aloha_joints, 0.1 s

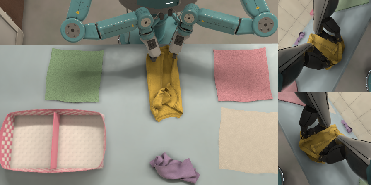R joints 79 25 -99 131 32 -88 86, 362 -26 811, -9 -4 -99, 92 37 -10, 0, tips 16 37 125, 22 50 126, 4 51 125. L joints 82 35 -104 140 29 -85 88, 347 72 812, -9 4 -100, -92 37 9, 0, tips 14 -42 125, 21 -46 124, 3 -51 125. Torso joints 240. Base. Camera 843 -85 2042, -23 0 -97, 0 100 0
[1.424, 0.607, -1.809, 2.441, 0.513, -1.488, 1.537, 0.00, 0.014, -0.042, 0.125, 0.021, -0.046, 0.124, 0.003, -0.051, 0.125, 1.384, 0.442, -1.725, 2.295, 0.566, -1.530, 1.508, 0.00, 0.016, 0.037, 0.125, 0.022, 0.050, 0.126, 0.004, 0.051, 0.125, 0.240, 0.000, 0.000, 0.000]

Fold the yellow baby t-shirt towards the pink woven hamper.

[1.499, 0.601, -1.716, 2.390, 0.768, -1.470, 1.461, 0.00, 0.019, -0.075, 0.108, 0.018, -0.027, 0.114, 0.005, -0.041, 0.120, 1.438, 0.430, -1.639, 2.234, 0.783, -1.526, 1.431, 0.00, 0.020, 0.072, 0.109, 0.018, 0.028, 0.114, 0.005, 0.042, 0.120, 0.240, 0.000, 0.000, 0.000]
